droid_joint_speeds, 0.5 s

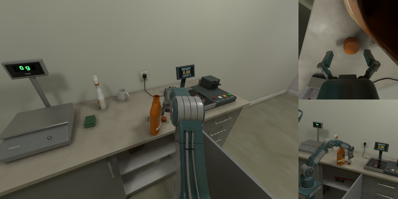R joints 24 40 76 4 62 -157, 583 -231 936, 5 5 -100, 75 66 7, 70. Camera 25 120 1504, 78 -32 -54, -38 -93 0

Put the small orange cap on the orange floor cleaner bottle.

[0.00, 0.02, 0.03, 0.00, -0.06, 0.00, 0.00]
